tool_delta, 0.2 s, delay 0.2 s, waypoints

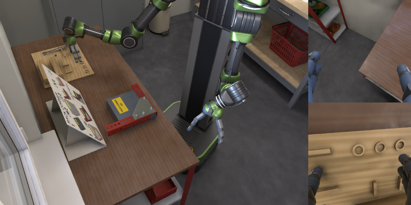R -450 1186 1451, 9 98 -17, 48 -19 -85, 126, tips 0 -74 145, 12 74 147, -12 74 146. L 269 1037 753, -26 77 -59, -84 11 52, 126, tips 0 75 145, 12 -74 147, -12 -74 147. Base. Camera 1229, 3 74 67, 100 -4 0

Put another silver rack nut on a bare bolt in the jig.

R497509503499501500500t500499500i500500500m500500500 L500500500500500500500 B500500500
